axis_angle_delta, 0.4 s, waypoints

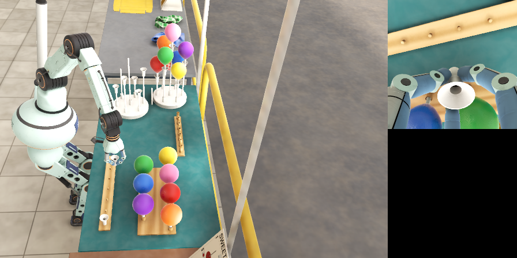R 218 -449 154, 0 -1 -100, 81 59 -1, 10, tips 0 -10 146, 13 8 145, -12 7 146. Base. Camera 143 -1703 1435, 26 72 -65, 96 -27 8

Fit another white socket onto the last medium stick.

position: 4.9 13.6 5.3; rotation: 0.12 -0.03 0.99 1.6; gripper: 0.0; thumb: 0.0 1.0 -0.5; index: -1.2 -0.6 -0.6; middle: 1.3 -0.8 -0.8
